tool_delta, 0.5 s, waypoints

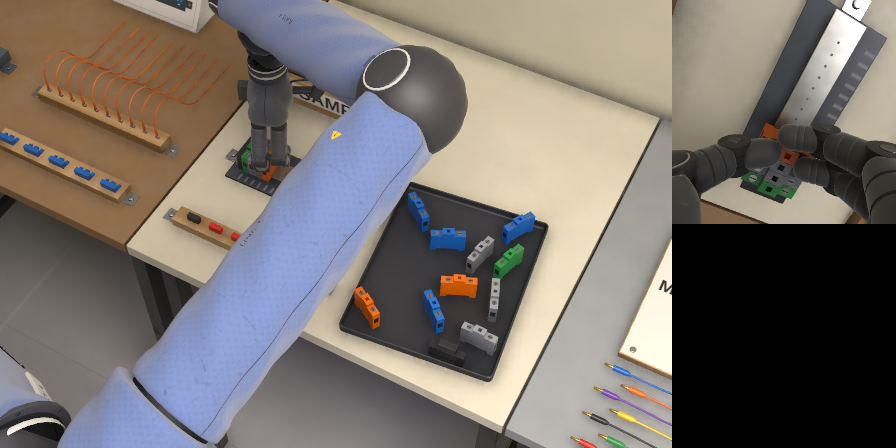R -126 1310 1125, 1 100 -4, -10 -3 -99, 3, tips 0 -14 158, 15 4 157, -15 19 161. Base. Camera 2181, -2 80 60, 100 2 0

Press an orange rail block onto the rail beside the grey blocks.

R516507485500500500503t500498500i500502500m500502500 B500500500
